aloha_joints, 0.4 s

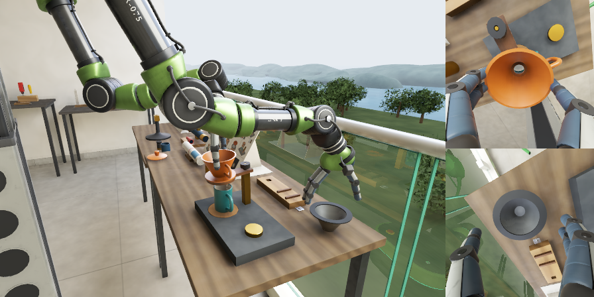R joints 16 19 66 -16 -47 -155, 622 -396 106, 1 0 -100, -83 56 -1, 126, tips 0 -75 146, 12 74 146, -12 74 146. L joints -42 14 91 39 -97 97, 397 -155 209, 8 -3 -100, -66 -75 -3, 92, tips 0 56 146, 12 -53 146, -12 -53 146. Torso joints 817. Base. Camera -18 -744 471, 56 77 -31, 80 -59 -1
[-0.740, 0.237, 1.592, 0.674, -1.698, 1.694, 0.73, 0.000, 0.056, 0.146, 0.012, -0.053, 0.146, -0.012, -0.053, 0.146, 0.274, 0.337, 1.149, -0.274, -0.822, -2.703, 1.00, 0.000, -0.075, 0.146, 0.012, 0.074, 0.146, -0.012, 0.074, 0.146, 0.817, 0.000, 0.000, 0.000]

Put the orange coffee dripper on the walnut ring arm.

[-0.741, 0.235, 1.591, 0.673, -1.694, 1.693, 0.62, 0.000, 0.055, 0.146, 0.012, -0.052, 0.146, -0.012, -0.052, 0.146, 0.275, 0.351, 1.082, -0.287, -0.775, -2.696, 1.00, 0.000, -0.075, 0.146, 0.012, 0.074, 0.146, -0.012, 0.073, 0.146, 0.817, 0.000, 0.000, 0.000]
